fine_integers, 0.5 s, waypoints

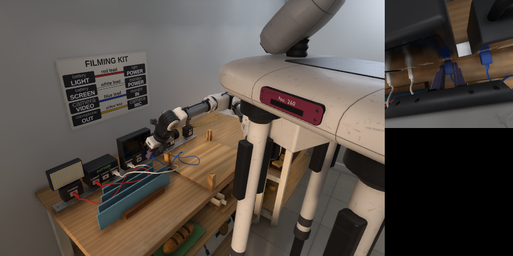R 601 299 61, 41 27 -87, 42 -90 -8, 19. Base. Camera -280 520 606, 82 -40 -42, -43 -90 1
60121,29870,6105,-28137,-5925,-6987,1886,0,0,0

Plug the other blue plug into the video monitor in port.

60270,29910,6020,-27954,-5807,-7194,1009,16,8,1
